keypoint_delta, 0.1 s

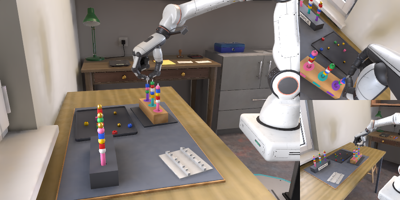R -13 276 1057, -1 100 0, -92 -1 -38, 1, tips 25 51 155, 26 81 157, 9 64 89, -14 61 80, -31 59 72. Base. Camera 427, 0 33 94, 100 0 0

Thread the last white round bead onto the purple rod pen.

R500505500496500498504500502t501508497i501493497m500500501r499501500l501500500 B500500500
